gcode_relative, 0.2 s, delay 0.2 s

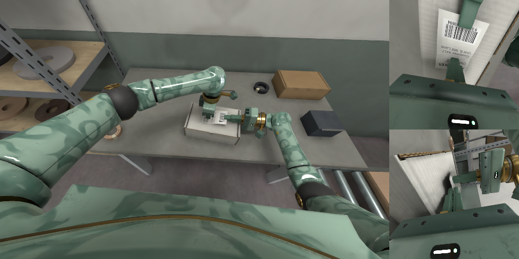R 497 -103 98, 12 98 -17, 0 17 98, 0. L 505 -20 91, 4 0 -100, -99 11 -4, 0. Base. Head 6 59. Camera 129 7 585, 51 5 -86, 10 -99 0

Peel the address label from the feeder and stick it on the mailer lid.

T1 G91 G1 X-0.1 Y-1.2 Z5.8 A-0.2 B0.2 C-0.3 S13.1
